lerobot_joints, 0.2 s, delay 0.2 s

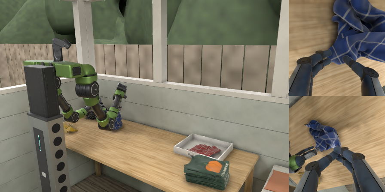R joints -14 26 111 37 -103 147, 558 -18 1014, 2 11 -99, -37 -92 -11, 0, tips 0 -5 146, 12 1 147, -12 3 148. L joints 8 22 84 62 -114 94, 563 154 851, -7 -31 -95, -19 -93 32, 26, tips 0 22 145, 12 -21 147, -12 -21 147. Torso joints 578. Base. Camera -909 -1473 1659, 76 60 -25, 61 -79 -2
{"right_j1.pos": -14.3, "right_j2.pos": 26.4, "right_j3.pos": 111.3, "right_j4.pos": 37.3, "right_j5.pos": -103.5, "right_j6.pos": 146.9, "right_grip.pos": 0, "right_thumb_x.pos": 0.0, "right_thumb_y.pos": -5.3, "right_thumb_z.pos": 145.7, "right_index_x.pos": 11.5, "right_index_y.pos": 0.9, "right_index_z.pos": 146.7, "right_middle_x.pos": -11.5, "right_middle_y.pos": 3.2, "right_middle_z.pos": 147.7, "left_j1.pos": 7.6, "left_j2.pos": 21.8, "left_j3.pos": 83.6, "left_j4.pos": 62.0, "left_j5.pos": -114.2, "left_j6.pos": 94.0, "left_grip.pos": 21, "left_thumb_x.pos": 0.0, "left_thumb_y.pos": 22.3, "left_thumb_z.pos": 145.4, "left_index_x.pos": 11.5, "left_index_y.pos": -20.9, "left_index_z.pos": 146.9, "left_middle_x.pos": -11.5, "left_middle_y.pos": -21.0, "left_middle_z.pos": 146.8, "t1.pos": 577.6, "forward.pos": 0.0, "left.pos": 0.0, "turn_left.pos": 0.0}

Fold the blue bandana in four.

{"right_j1.pos": -15.2, "right_j2.pos": 26.4, "right_j3.pos": 110.7, "right_j4.pos": 36.7, "right_j5.pos": -102.6, "right_j6.pos": 147.0, "right_grip.pos": 0, "right_thumb_x.pos": 0.0, "right_thumb_y.pos": 4.9, "right_thumb_z.pos": 141.0, "right_index_x.pos": 11.5, "right_index_y.pos": -6.7, "right_index_z.pos": 143.2, "right_middle_x.pos": -11.5, "right_middle_y.pos": -6.9, "right_middle_z.pos": 143.1, "left_j1.pos": 9.0, "left_j2.pos": 22.2, "left_j3.pos": 76.1, "left_j4.pos": 66.3, "left_j5.pos": -112.8, "left_j6.pos": 88.9, "left_grip.pos": 21, "left_thumb_x.pos": 0.0, "left_thumb_y.pos": 22.1, "left_thumb_z.pos": 145.8, "left_index_x.pos": 11.5, "left_index_y.pos": -20.9, "left_index_z.pos": 147.3, "left_middle_x.pos": -11.5, "left_middle_y.pos": -21.0, "left_middle_z.pos": 146.9, "t1.pos": 577.6, "forward.pos": 0.0, "left.pos": 0.0, "turn_left.pos": 0.0}
